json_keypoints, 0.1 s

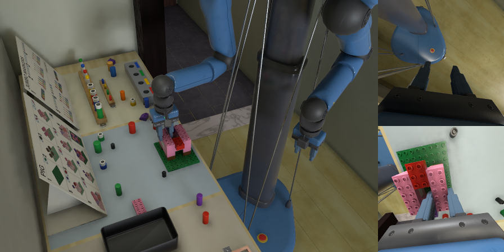R 273 -246 85, 0 0 -100, 86 -51 0, 30. L 71 218 107, -19 1 -98, 9 100 -1, 46. Base. Camera 1059 440 1056, -60 -44 -67, -59 81 0
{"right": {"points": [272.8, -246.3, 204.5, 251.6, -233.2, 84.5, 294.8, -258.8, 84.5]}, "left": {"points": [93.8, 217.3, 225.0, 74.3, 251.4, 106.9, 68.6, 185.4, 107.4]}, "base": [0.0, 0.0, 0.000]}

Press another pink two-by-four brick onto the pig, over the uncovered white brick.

{"right": {"points": [273.4, -247.2, 198.3, 247.3, -230.7, 78.5, 299.1, -261.3, 78.1]}, "left": {"points": [96.2, 215.8, 225.9, 76.4, 250.1, 107.9, 70.6, 184.1, 108.3]}, "base": [0.1, 0.2, 0.000]}
